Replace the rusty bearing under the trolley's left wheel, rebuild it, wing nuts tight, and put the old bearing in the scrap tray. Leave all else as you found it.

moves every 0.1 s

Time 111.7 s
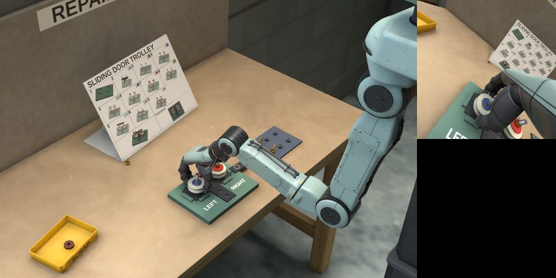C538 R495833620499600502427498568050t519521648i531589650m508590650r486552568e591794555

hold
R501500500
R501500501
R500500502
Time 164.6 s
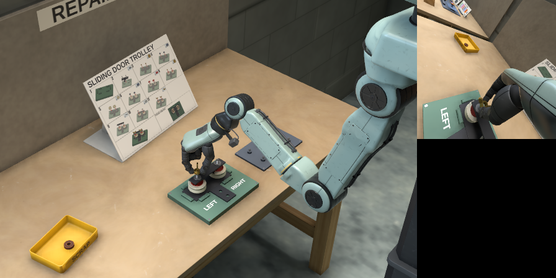C538 R495819620500600500400500507005t519539649i521572650m508553576r486551568e583791566

hold
hold
hold
R500501500
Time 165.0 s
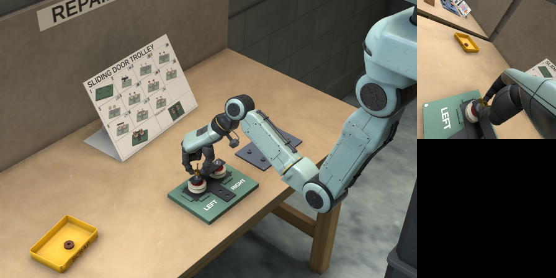C538 R496819620500600500400500507005t519539649i521572650m508553576r486551568e583791566

R500503501
R500504501
R500504500
R500504500
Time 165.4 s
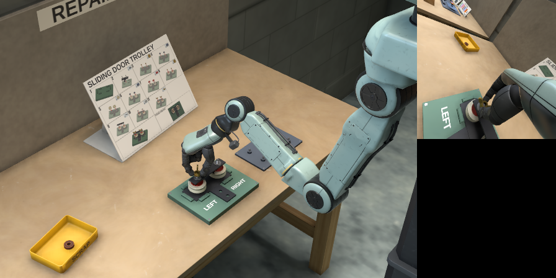C538 R496821621500600500400500507005t519539649i521572650m508553576r486551568e584791566

R500503500
hold
R500500500
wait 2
Rt501506498i501494498
Rt501500500i500499500
Rt500499500i500501500
hold
Rt500499500i500501500
Rt500499500i500501500
Rt500495500i499505500m500500501r500500501
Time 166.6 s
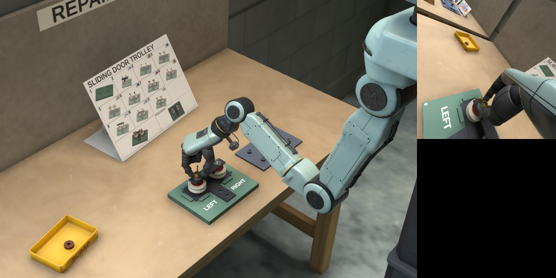C538 R495822621500600500400500507008t519536649i521575651m508553576r486551568e584791566

Rt500492500i499509499m500498504r500498506
Rt500490500i498511500m500499508r500497508
Rt500494500i499507500m500499506r500498508
Rt500497500r500500506
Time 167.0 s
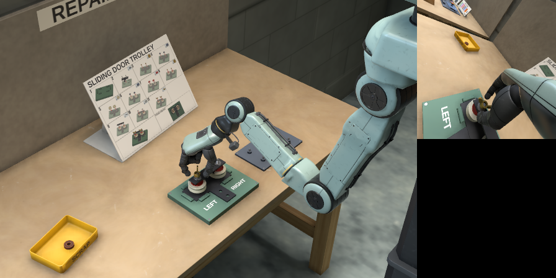C538 R495822621500600500400500507022t519527649i519586650m508552583r486548576e584791566

Rm500500503r500500504
hold
Rm500500503
R503497502m500500503
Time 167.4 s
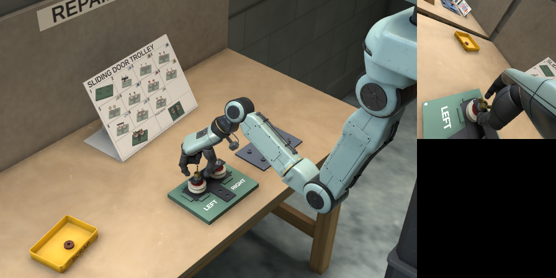C538 R495822621500600500400500507023t519526649i519586650m508552585r486548579e584791566

R508493505
R512492509500501500500m500501502
R514496512500502500500m500501502
R518499509
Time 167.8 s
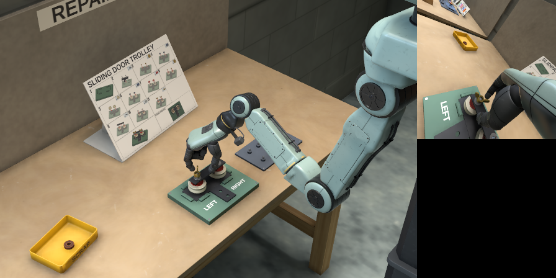C538 R500819624500600500400500509023t519526649i520586650m508552588r486548579e585791567

R522500500500501499500
R522500490
R516501480
R504501476i500495499
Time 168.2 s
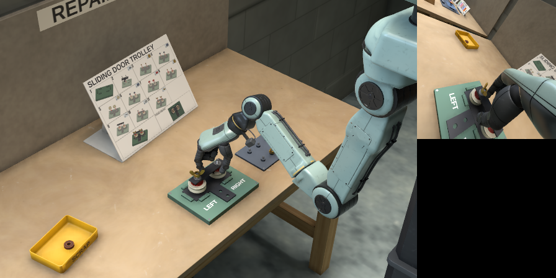C538 R508819622500600500401500510025t519526649i519589651m508552589r486548579e590793561

R490500476500500500500i501495499
R480501483i501496499
R474501495
R476501509
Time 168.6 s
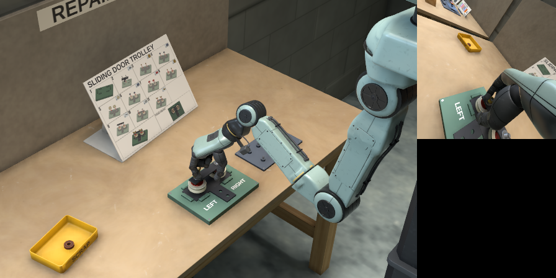C538 R502819614500600500401500510021t519526649i520581649m508552589r486548579e589793560

R484501521i499504501
R496500525i499505501
R510500524i498505501
R520500516i498504500
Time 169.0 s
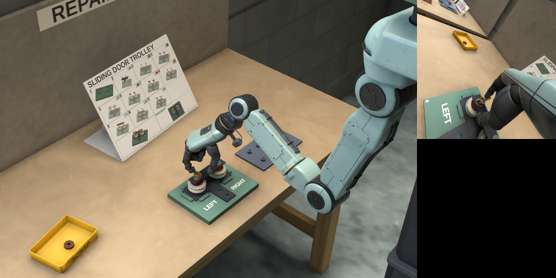C538 R499820623500600500400500510024t519526649i520587650m508552589r486548579e585791566

R526500504
R524500491i500498500
R516500479i500495500
R503500475i500493500
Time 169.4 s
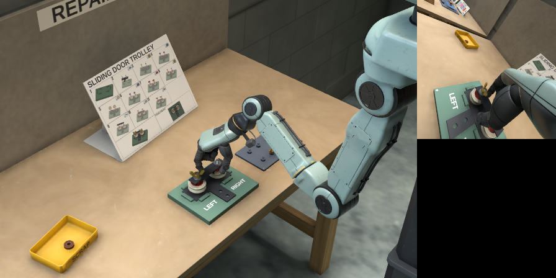C538 R508819622499600500401499510026t519526649i519592650m508552589r486548579e591793561

R490501476i500493499
R480501484i500494499
R474501495i500498499
R476501509
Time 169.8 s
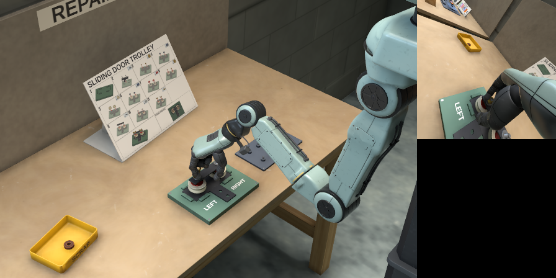C538 R502819615500600500401500510021t519526649i520581649m508552589r486548579e589793560

R484501521i499504501
R497500525i499505501
R511500524i498506501
R521500516i499504500
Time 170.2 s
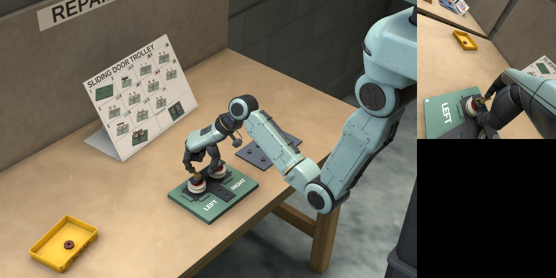C538 R499820623500600500400500510024t519526649i520587650m508552589r486548579e585791566

R526499503
R524500490
R515501479i500496500
R503501475i500494500
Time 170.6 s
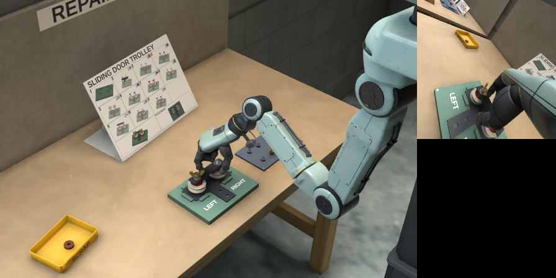C538 R508820622499600500401499510026t519526649i519591650m508552589r486548579e591793561

R489501476i500493500
R479501484
R474501496i500498499
R476501510
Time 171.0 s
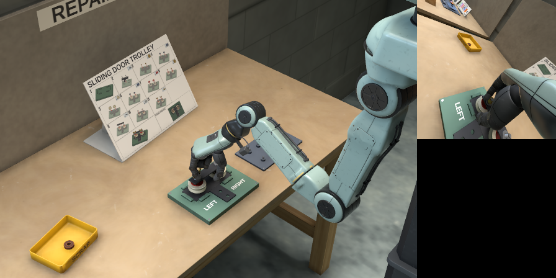C538 R501820615500600500401500510021t519526649i520581650m508552589r486548579e589793560

R485500522i499504500
R498500526i499506501
R511500524i498506501
R521500514i499504500
